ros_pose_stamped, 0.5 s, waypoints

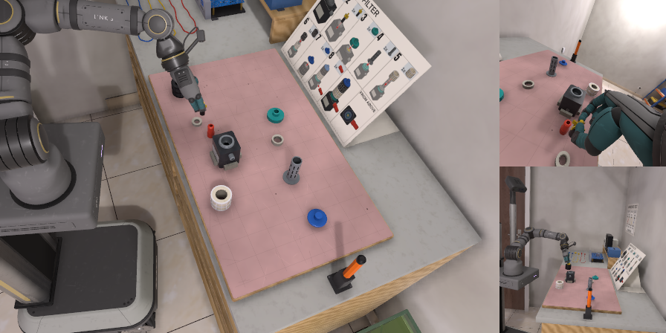R 450 134 111, 34 5 -94, 13 -99 0, 0, tips 14 30 90, 16 45 92, 5 36 57. Camera 420 -524 856, 14 53 -84, 99 -12 9
pose: {position: {x: 0.4501, y: 0.1336, z: 0.1106}, orientation: {x: -0.983, y: -0.062, z: -0.173, w: 0.012}}
gripper: {position: 0.0000}
thumb: {thumb_x: 0.0145, thumb_y: 0.0301, thumb_z: 0.0903}
index: {index_x: 0.0163, index_y: 0.0452, index_z: 0.0922}
middle: {middle_x: 0.0053, middle_y: 0.0364, middle_z: 0.0573}

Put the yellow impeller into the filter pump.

pose: {position: {x: 0.5037, y: 0.0435, z: 0.1439}, orientation: {x: -0.976, y: -0.129, z: -0.173, w: 0.024}}
gripper: {position: 0.0004}
thumb: {thumb_x: 0.0153, thumb_y: 0.0322, thumb_z: 0.0894}
index: {index_x: 0.0166, index_y: 0.0424, index_z: 0.0907}
middle: {middle_x: 0.0053, middle_y: 0.0364, middle_z: 0.0574}
